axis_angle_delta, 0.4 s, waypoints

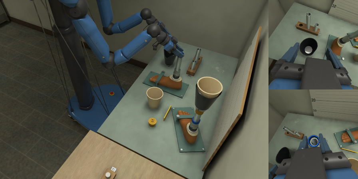R 622 -97 300, 76 7 -64, 8 -100 -1, 39. L 537 134 238, 70 -12 -70, -18 -98 0, 94. Base. Camera 491 -1100 1044, -10 67 -74, 99 15 0

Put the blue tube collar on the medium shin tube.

right position: 0.0 0.0 -1.1; gripper: 0.1
left position: 0.0 0.0 0.0
base: 0.0 0.0 0.0
